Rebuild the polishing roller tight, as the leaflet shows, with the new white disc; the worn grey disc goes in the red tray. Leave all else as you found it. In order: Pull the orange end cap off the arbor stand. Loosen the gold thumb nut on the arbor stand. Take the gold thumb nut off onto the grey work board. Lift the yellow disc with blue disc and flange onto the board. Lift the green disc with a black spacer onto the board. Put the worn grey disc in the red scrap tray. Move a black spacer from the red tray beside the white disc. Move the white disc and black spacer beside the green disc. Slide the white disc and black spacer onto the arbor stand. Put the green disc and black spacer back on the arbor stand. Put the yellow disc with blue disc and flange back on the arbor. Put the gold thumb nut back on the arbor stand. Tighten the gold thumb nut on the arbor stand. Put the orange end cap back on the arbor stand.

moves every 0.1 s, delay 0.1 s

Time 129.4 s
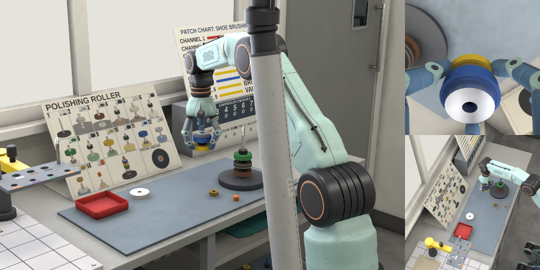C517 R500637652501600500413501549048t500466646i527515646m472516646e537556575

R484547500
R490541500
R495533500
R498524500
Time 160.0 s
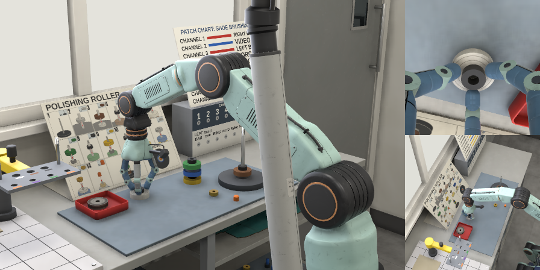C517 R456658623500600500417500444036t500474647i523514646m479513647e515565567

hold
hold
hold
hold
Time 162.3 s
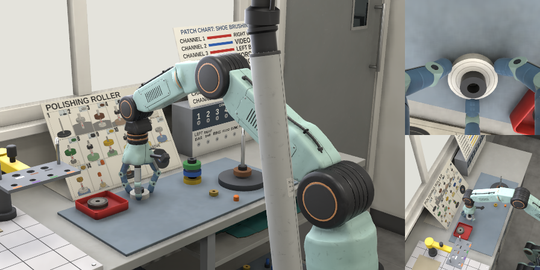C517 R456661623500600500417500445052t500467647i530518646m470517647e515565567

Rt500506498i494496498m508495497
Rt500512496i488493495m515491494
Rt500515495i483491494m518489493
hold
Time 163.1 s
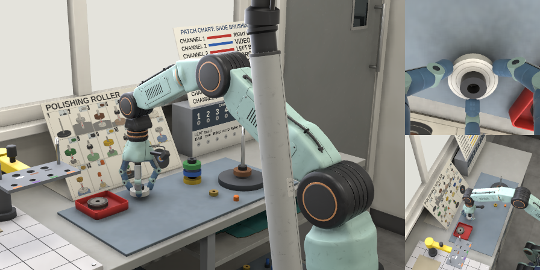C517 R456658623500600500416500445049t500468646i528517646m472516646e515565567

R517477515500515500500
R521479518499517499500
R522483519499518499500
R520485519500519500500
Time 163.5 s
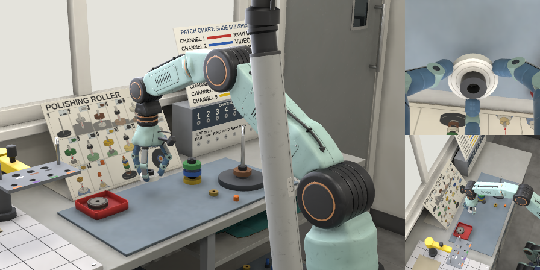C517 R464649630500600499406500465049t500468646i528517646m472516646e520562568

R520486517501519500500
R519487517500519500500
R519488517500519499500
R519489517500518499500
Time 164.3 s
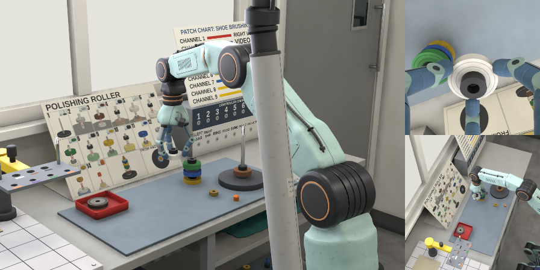C517 R481638645500600499402500521049t500468646i528517646m472516646e528560574

R523488521501518500500
R523490521500516500500
R519494517500511500500
R513499512500507500500
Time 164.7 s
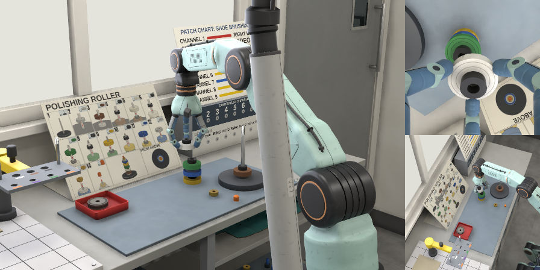C517 R491633655500600500411500545049t500468646i528517646m472516646e532563578

R507500506
hold
hold
hold
R499508494
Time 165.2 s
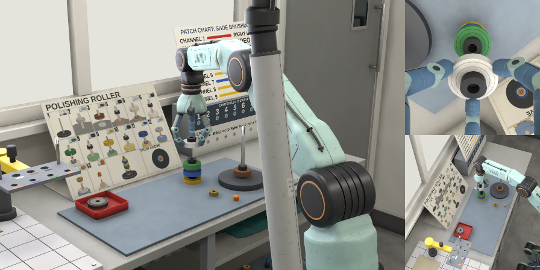C517 R493633657500600500413500549049t500468646i528517646m472516646e533564580

R499515488
R500516487m516489494
R500515491
R500512496
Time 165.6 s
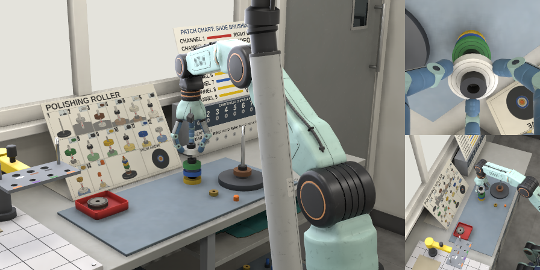C517 R493638653500600500413500549049t500468646i528517646m472516646e533561577

R500510499
R500506500
hold
hold
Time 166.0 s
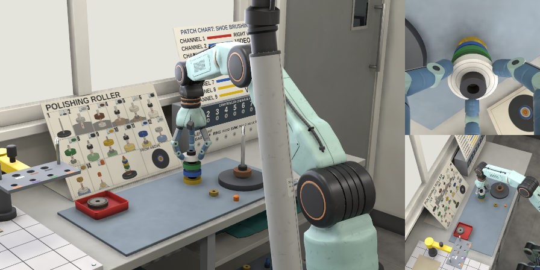C517 R493643652500600500413500549048t500468646i528517646m472516646e533561577

Rt500510497i488493496m512492496
Rt500503499i496498499m504497499
Rt500499500i501501500m499501500
Rt500497500i503502500m497502500
Rt500495500i504502500m496502500
Rt500490500i509505500m492505500
Rt500492500i507503500
Rm496503500
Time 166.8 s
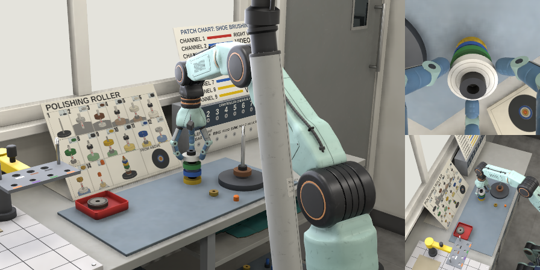C517 R493643652500600500413500549057t500464646i531519646m468518647e533561577

hold
hold
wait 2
R500497499
R499484499
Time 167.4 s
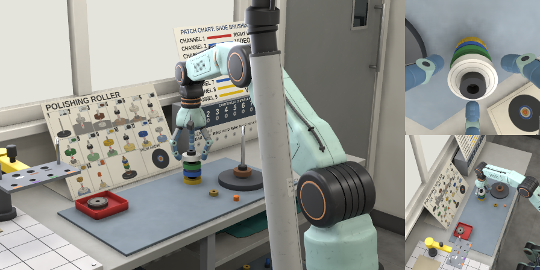C517 R493643652500600500413500549070t500457646i537521646m463521647e533561577

R498472500501500500500
R494475498506500497500
R490485496510500494500
R486493494513500492500
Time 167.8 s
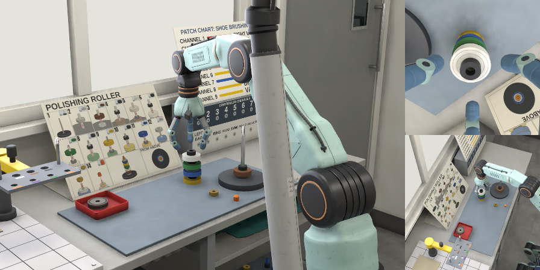C517 R491633652503600506413500549070t500457646i537521646m463521647e533558574

R485498494514500492500
R485500494514500492500
R485500494513500492500
R484500494512500493500
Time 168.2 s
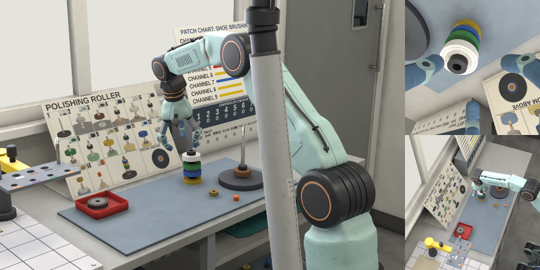C517 R486632650513596523413500549070t500457646i537521646m463521647e529553567

R485499495510500494500
R491499497506500497500
hold
hold
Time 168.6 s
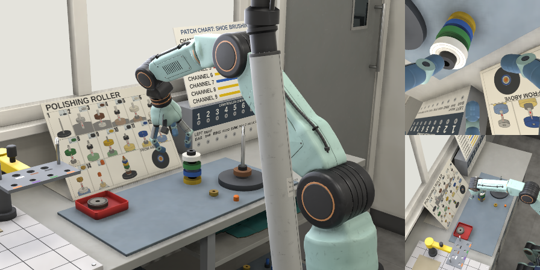C517 R480632648520591537413500549070t500457646i537521646m463521647e525552563

hold
Rt500487500i490495500m509495500
Rt500482500i492496503m508495503
Rt500484501i492496503m508495503
Rt500489501i492495503m509495502
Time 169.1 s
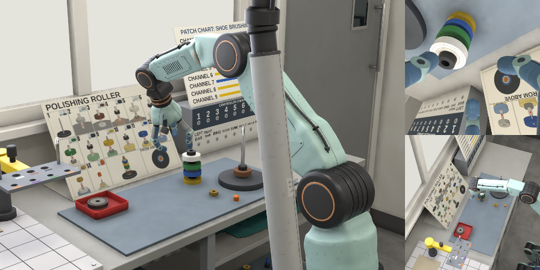C517 R481632648520591537413500549068t500447647i532518647m468518647e525552563

Rt500492500i489493500m512493499
Rt500491500i487493499m513492498
Rt500491500i486492497m513493497
Rt500493500
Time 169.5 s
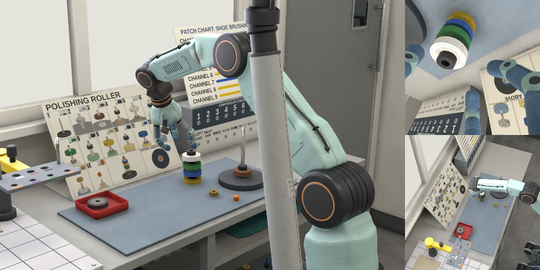C517 R481632648520591537413500549060t500434647i522512649m480512648e525552563

Rt500492500m505497499
Rt500493499
hold
hold
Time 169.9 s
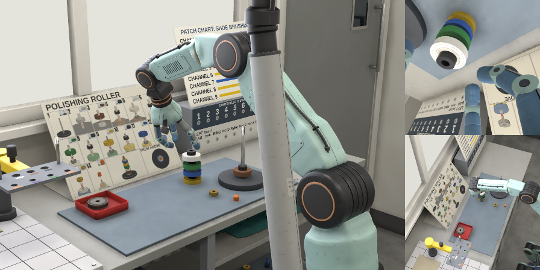C517 R481632648520591537413500549054t500423647i512507647m488507647e525552563

R503508505500500499500t500497499
R507517511
R508523514
R509523514t500498500
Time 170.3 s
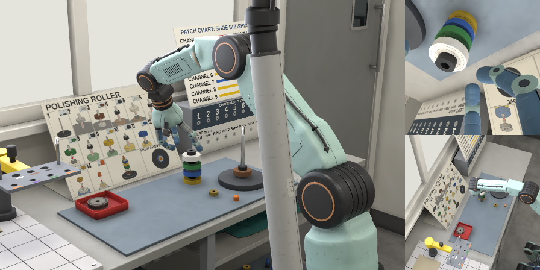C517 R482635650521591537413500549056t500420646i512507647m488507647e525554565

R509517509
R509510503
R506504500
R502501500
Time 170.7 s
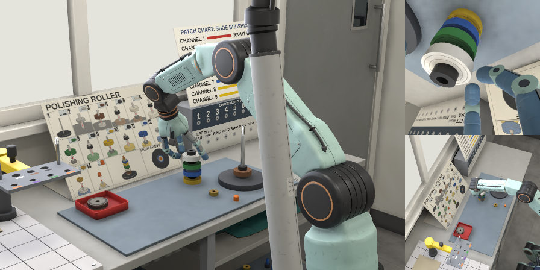C517 R486643654521591537413501549057t500418646i512507647m488507647e525557568

hold
hold
Rt500506502i497498500m503498500
Rt500512504
Rt500512504i497498500m503498500
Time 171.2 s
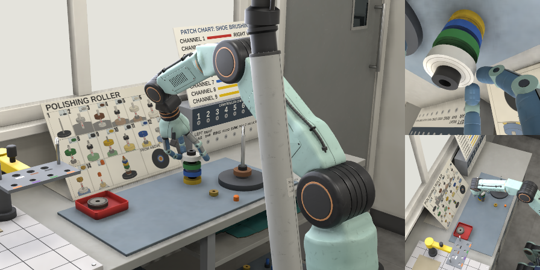C517 R486643654521591537413500549057t500418646i512507647m488507647e525556568

Rt500513503i497498500m503498500
Rt500513503
Rt500513502
Rt500512502
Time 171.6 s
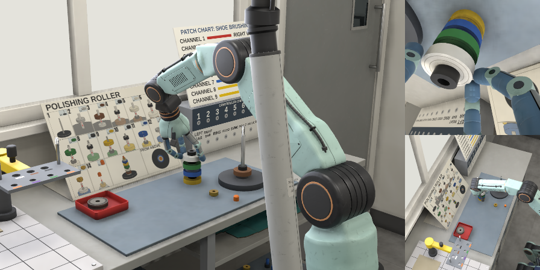C517 R486643654521591537413500549040t500435651i508504647m492504647e525556568

Rt500513501i499499499m502499498
Rt500513501i498497499m503497498
Rt500514501i497494498m504494497
Rt500514500i497492497m504491496
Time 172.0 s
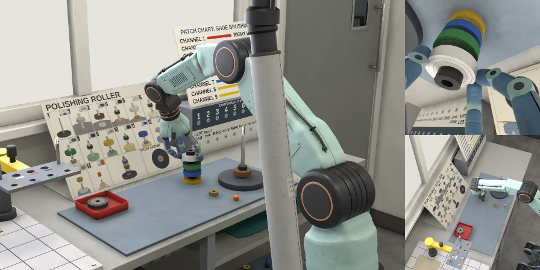C517 R486643654521591537413500549037t500441652i508507647m492507647e525556568

hold
R500500500t500514500i496491496
R500495500
R501489500
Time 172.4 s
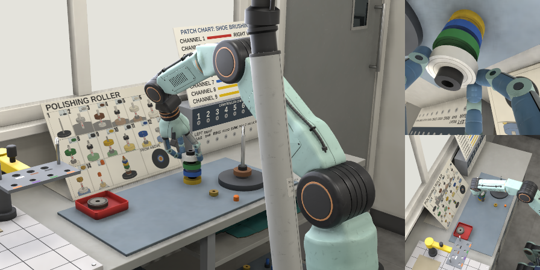C517 R486643654521591537413500549036t500442652i507507647m492507647e525556568

R503478500
R508469500
R518463500
R527461499
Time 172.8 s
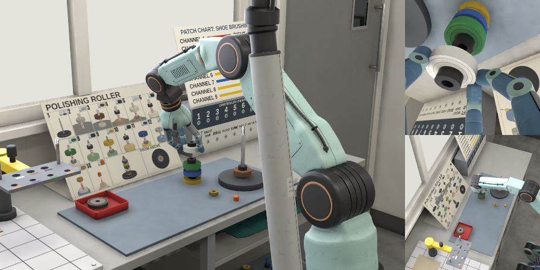C517 R488634654521591537413500549036t500442652i507507647m492507647e527553566

R535464499
R540468499500500500500
R543472500
R543475500
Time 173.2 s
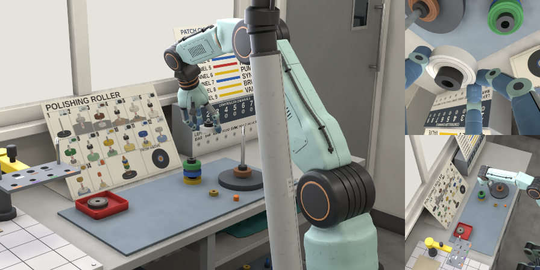C517 R500620654521591537413500549036t500442652i507507647m492507647e537543560

R543478499
R539482499
R531489499
R521496500
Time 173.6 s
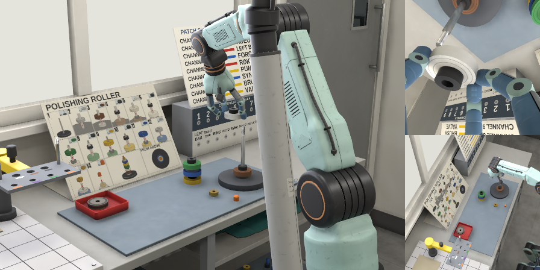C517 R519610655520591537413500548036t500442652i507507647m492507647e546536554

R510500500
hold
hold
hold
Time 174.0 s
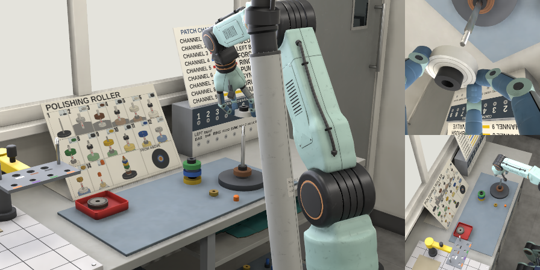C517 R526608655521591537413500549036t500442652i507507647m492507647e548534553

R499509500
R499517500
R500518500
R500514500
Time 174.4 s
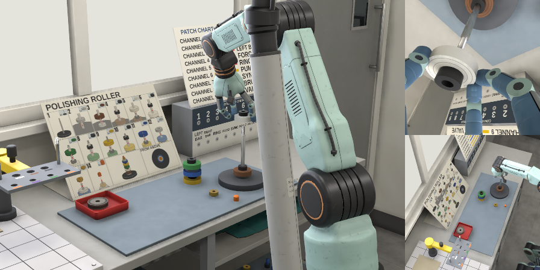C517 R526611654521591537413500549036t500442652i507507647m492507647e547535553

R500512500
R500510500
hold
hold
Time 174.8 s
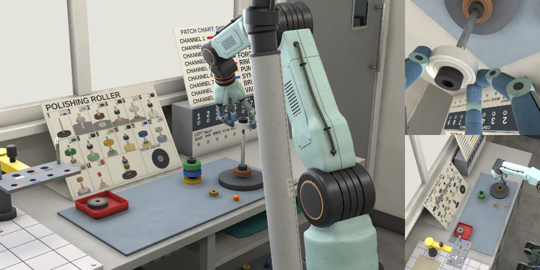C517 R526617655521591537413500549036t500442652i507507647m492507647e547536554

R500500500
hold
R500501500
R500506500
R500511500
R500513500
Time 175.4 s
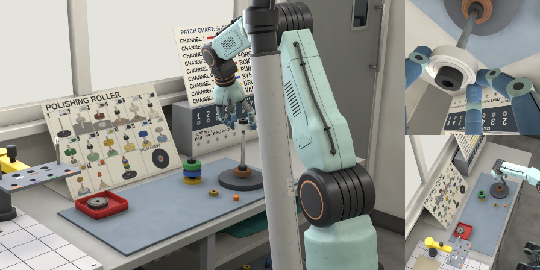C517 R526618655521591537413500549036t500442652i507507647m492507647e547536555

R499513500
R500513500
R500513500
R500515500
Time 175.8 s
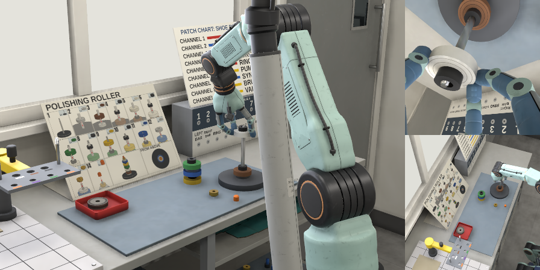C517 R526624654521591537413500549036t500441652i507506647m492506647e546537556

R500516500
R499520500
R499525500
R500529500
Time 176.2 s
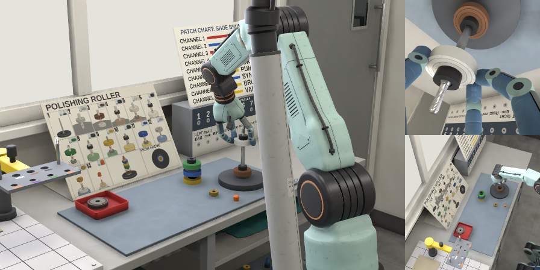C517 R526631654521591537413500549036t500441652i507506647m492506647e545539558

R500530500
R499526500
R499521500
R499515500
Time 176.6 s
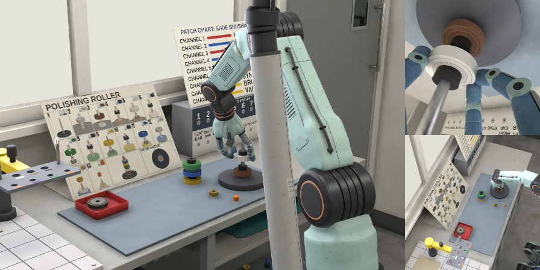C517 R526644654521591537413500549036t500441652i507506647m492506647e543542563

R499511500
R499506500
hold
hold
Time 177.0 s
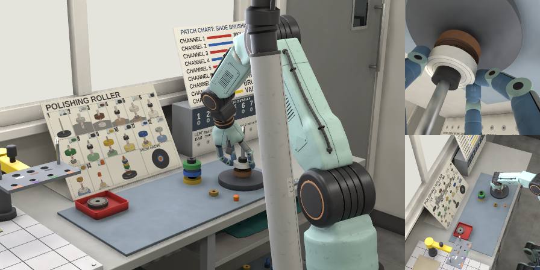C517 R526648654521590537413500549036t500441652i507506647m492506647e542544564

Rt500491498i503502500m497502500
Rt500489498
Rt500489498i504501500m497501500
Rt500489497i504501500m497501500
Rt500489497i504501500m497501500
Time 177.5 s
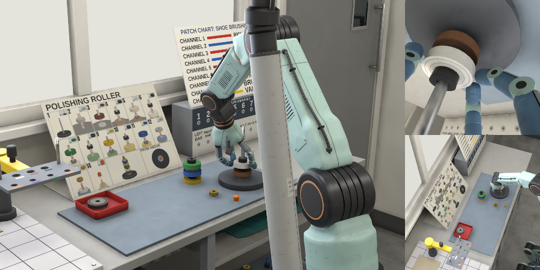C517 R526649654521591537413500549046t500431650i509507647m489507647e542544564

Rt500490497
Rm499500500
Rt500495498
Rt500497499
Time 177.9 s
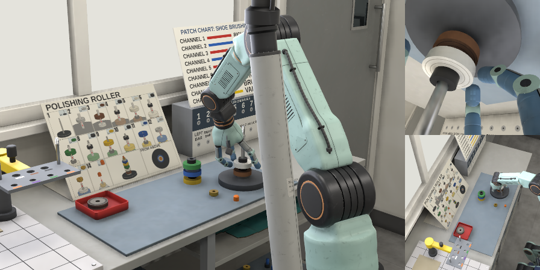C517 R526649654521591537413500549057t500420647i513508646m487508647e542544564

hold
hold
R496498499t500503501
R491495496
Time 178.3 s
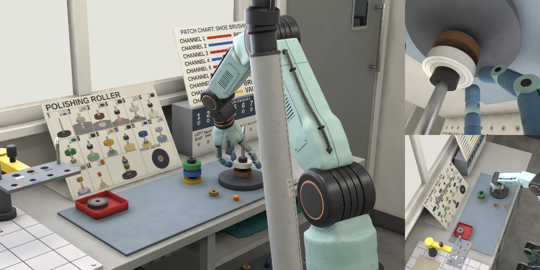C517 R526649654521591537413500549060t500417645i513508647m487508647e542544564

R487490488t500503501
R486487482
R482485484
R477483491
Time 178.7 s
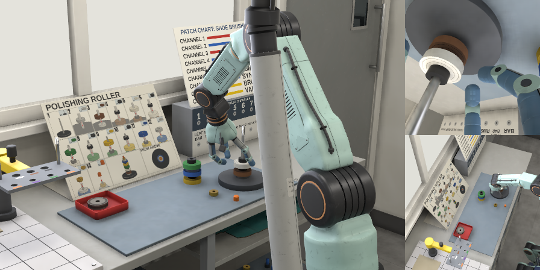C517 R521645650521590537413500549058t500420646i513508647m487508647e541541560

R467483497
R458484500
R453491502
R451497503
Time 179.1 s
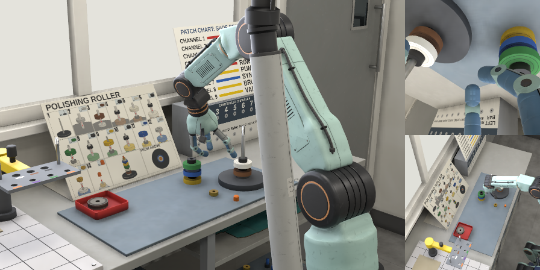C517 R504637647521591537413500549058t500420647i513508647m487508647e537542559

R452503503
R456505502
R466504502
R477501501
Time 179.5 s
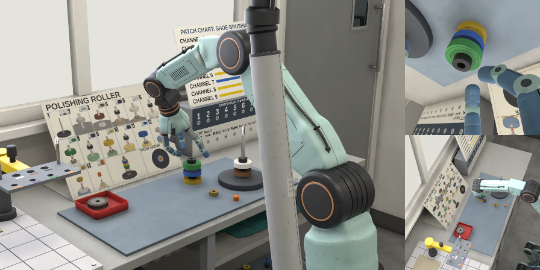C517 R487638647521591537413501549058t500420647i513508647m487508647e527551563

R489500500
hold
R500500501
hold
R500501501t500497499
R504508505
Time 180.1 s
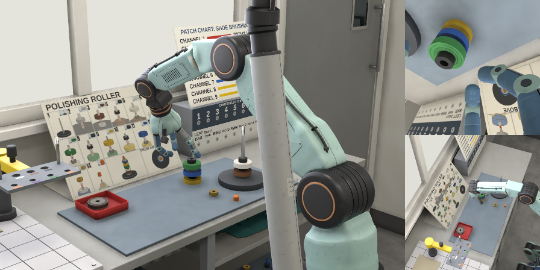C517 R480638648521591537413500549058t500420647i513508647m487508647e524554564

R507516511
R509522514
R510523514
R511517509
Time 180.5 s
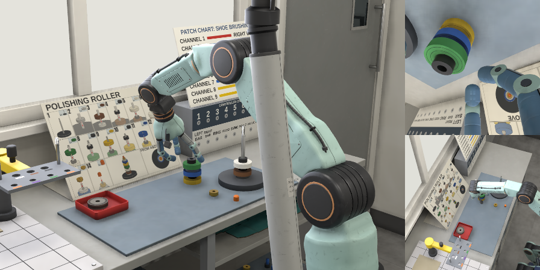C517 R482643651521591537413500549059t500417646i513508647m487508647e523557567

R510511504
R505504501
R502501500
hold
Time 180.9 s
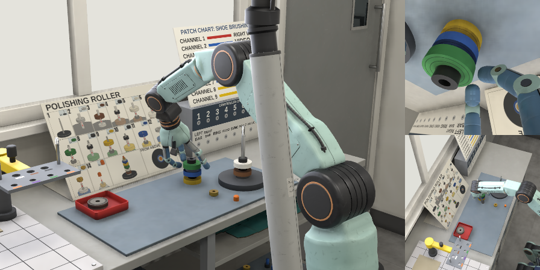C517 R486650654521591537413500549060t500417646i513508647m487508647e524558569

hold
Rt500507502i497498500m503498500
Rt500512504
Rt500513504i497498500m503498500
Rt500513503i497498500m503498500
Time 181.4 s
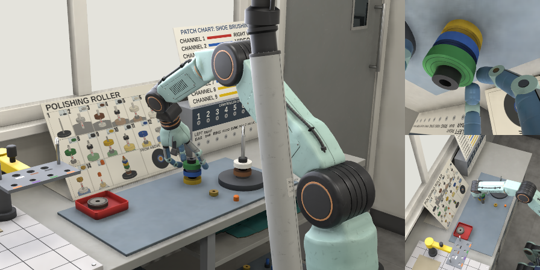C517 R487650654521591537413500549053t500423647i511507647m489507647e524558569

Rt500513502i497498500m503498500
Rt500513502i497498500m503498500
Rt500513502
Rt500513501i498498500m503498499
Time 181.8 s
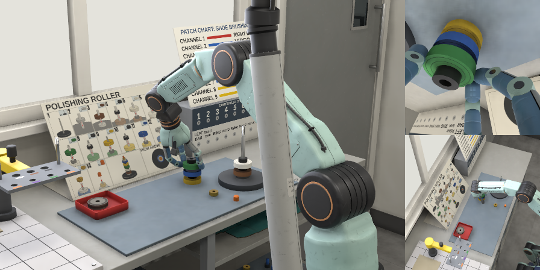C517 R487650654521591537413500549039t500439651i508506647m491506648e524558569

Rt500513501i497496499m505495498
Rt500514501i497494498m505493497
Rt500514500i496491496m504491496
hold
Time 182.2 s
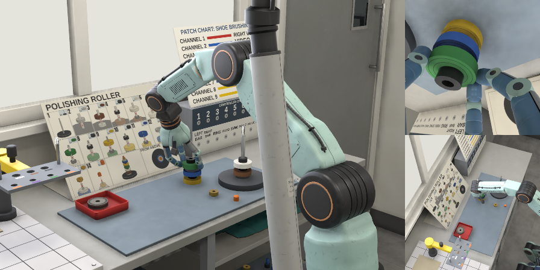C517 R487649654521591537413500549037t500442652i508507648m492507648e524558569

R500500500t500514500
R500496500
R500489500
R501479500
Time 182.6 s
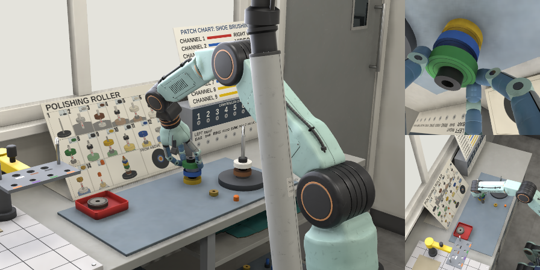C517 R487649654521591537413500549037t500442651i508506648m491507648e524558569

R504470500
R510463500
R516459500
R522460500
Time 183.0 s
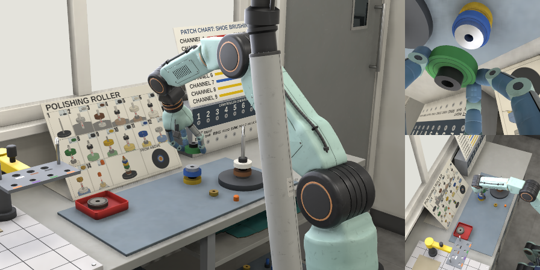C517 R490634654521591537413500549037t500442651i508506648m491507648e527553566

R528463500
R534468499
R537471499
R539474499
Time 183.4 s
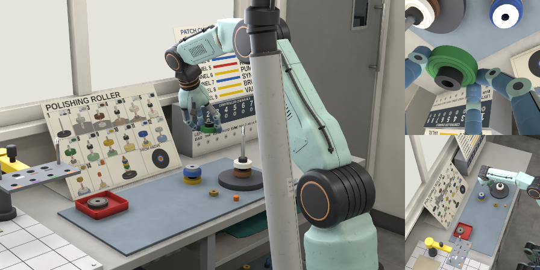C517 R503619654520591537413500549037t500442651i508506648m491507648e536544561

R540476500
R538480500
R535484499
R527491499
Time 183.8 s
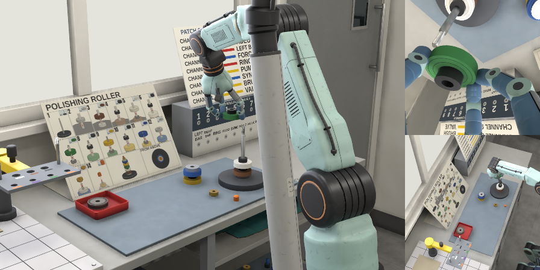C517 R517610655520591537413500548037t500442651i508506648m491507648e544537555

R518497500
R508500500
R502500500
hold
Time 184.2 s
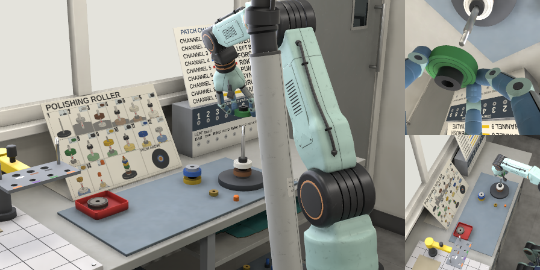C517 R526608654521591537413500549037t500442651i508506648m491507648e548534553

hold
R500509500
R500516500
R500518500
R500515500
